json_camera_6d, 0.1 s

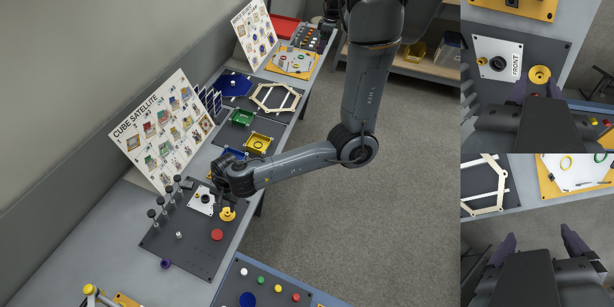R 444 -513 1287, -1 65 76, 43 -69 59, 94. L -14 174 912, 0 65 76, 90 33 -28, 42. Base. Camera 862, 0 -65 -76
{"right": {"position": [0.444, -0.513, 1.287], "rotation": [-0.904, -0.329, 0.275, 0.428, -0.686, 0.588], "gripper": 0.094}, "left": {"position": [-0.014, 0.174, 0.912], "rotation": [0.430, -0.688, 0.584, 0.903, 0.330, -0.275], "gripper": 0.042}, "base": [0.000, 0.000, 0.000]}

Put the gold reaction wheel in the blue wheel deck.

{"right": {"position": [0.444, -0.514, 1.288], "rotation": [-0.904, -0.329, 0.274, 0.428, -0.687, 0.587], "gripper": 0.094}, "left": {"position": [-0.011, 0.188, 0.916], "rotation": [0.431, -0.687, 0.585, 0.903, 0.333, -0.273], "gripper": 0.042}, "base": [0.000, 0.000, 0.000]}
